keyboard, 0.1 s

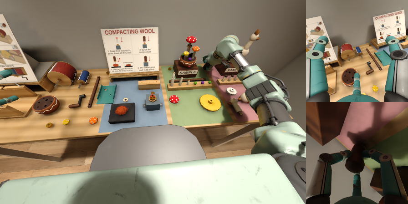R 400 446 645, 15 82 56, -95 28 -16, 33, tips 0 -25 145, 20 11 145, -22 13 145. L -509 226 243, 16 20 97, 93 -35 -8, 142, tips 0 82 147, 71 -41 147, -71 -41 147. Base. Head -5 55. Camera 497, 0 82 57, 100 0 0

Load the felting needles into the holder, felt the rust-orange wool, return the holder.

R> x18 index 1 0 1 middle -1 0 1
